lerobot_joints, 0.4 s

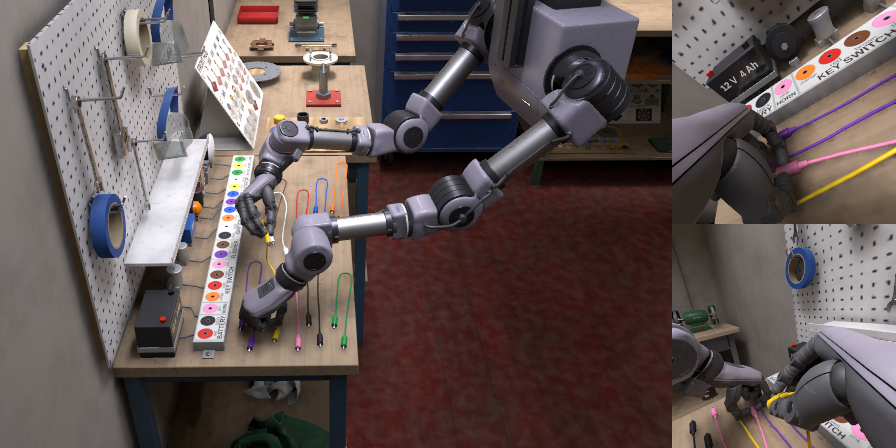R joints 41 -12 63 50 -64 -14, 667 52 138, -11 77 -63, 89 36 29, 3, tips 15 38 125, 21 56 125, 5 56 125, -12 43 56, -28 40 51. L joints 42 -5 46 -4 -52 0, 707 209 1, -1 0 -100, -100 7 1, 0, tips 15 -36 108, 22 -56 110, 5 -45 63, -12 -42 56, -28 -40 52. Torso joints 523. Base. Camera 842 1298 1000, -21 -80 -56, -97 26 0
{"right_j1.pos": 40.5, "right_j2.pos": -12.4, "right_j3.pos": 62.6, "right_j4.pos": 50.5, "right_j5.pos": -64.2, "right_j6.pos": -13.7, "right_grip.pos": 3, "right_thumb_x.pos": 14.6, "right_thumb_y.pos": 37.8, "right_thumb_z.pos": 124.6, "right_index_x.pos": 21.2, "right_index_y.pos": 56.2, "right_index_z.pos": 124.9, "right_middle_x.pos": 5.0, "right_middle_y.pos": 56.0, "right_middle_z.pos": 124.8, "right_ring_x.pos": -11.8, "right_ring_y.pos": 43.1, "right_ring_z.pos": 55.9, "right_little_x.pos": -27.7, "right_little_y.pos": 40.1, "right_little_z.pos": 50.5, "left_j1.pos": 42.4, "left_j2.pos": -5.4, "left_j3.pos": 46.3, "left_j4.pos": -4.0, "left_j5.pos": -52.1, "left_j6.pos": -0.2, "left_grip.pos": 0, "left_thumb_x.pos": 15.2, "left_thumb_y.pos": -35.6, "left_thumb_z.pos": 107.9, "left_index_x.pos": 21.7, "left_index_y.pos": -56.3, "left_index_z.pos": 109.7, "left_middle_x.pos": 5.0, "left_middle_y.pos": -44.7, "left_middle_z.pos": 62.9, "left_ring_x.pos": -11.7, "left_ring_y.pos": -42.5, "left_ring_z.pos": 55.9, "left_little_x.pos": -27.6, "left_little_y.pos": -39.6, "left_little_z.pos": 51.6, "t1.pos": 523.2, "forward.pos": 0.0, "left.pos": 0.0, "turn_left.pos": 0.0}

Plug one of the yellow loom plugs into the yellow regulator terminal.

{"right_j1.pos": 40.6, "right_j2.pos": -12.4, "right_j3.pos": 62.6, "right_j4.pos": 50.5, "right_j5.pos": -64.2, "right_j6.pos": -13.8, "right_grip.pos": 0, "right_thumb_x.pos": 16.5, "right_thumb_y.pos": 56.3, "right_thumb_z.pos": 118.2, "right_index_x.pos": 20.3, "right_index_y.pos": 45.3, "right_index_z.pos": 120.4, "right_middle_x.pos": 5.0, "right_middle_y.pos": 46.6, "right_middle_z.pos": 119.9, "right_ring_x.pos": -11.7, "right_ring_y.pos": 42.7, "right_ring_z.pos": 55.9, "right_little_x.pos": -27.4, "right_little_y.pos": 39.7, "right_little_z.pos": 50.9, "left_j1.pos": 42.5, "left_j2.pos": -5.4, "left_j3.pos": 46.0, "left_j4.pos": -4.0, "left_j5.pos": -51.8, "left_j6.pos": -0.2, "left_grip.pos": 0, "left_thumb_x.pos": 16.4, "left_thumb_y.pos": -39.0, "left_thumb_z.pos": 106.2, "left_index_x.pos": 21.7, "left_index_y.pos": -52.8, "left_index_z.pos": 107.1, "left_middle_x.pos": 5.0, "left_middle_y.pos": -44.2, "left_middle_z.pos": 64.9, "left_ring_x.pos": -11.7, "left_ring_y.pos": -42.1, "left_ring_z.pos": 58.0, "left_little_x.pos": -27.7, "left_little_y.pos": -39.7, "left_little_z.pos": 52.4, "t1.pos": 523.2, "forward.pos": 0.0, "left.pos": 0.1, "turn_left.pos": 0.0}
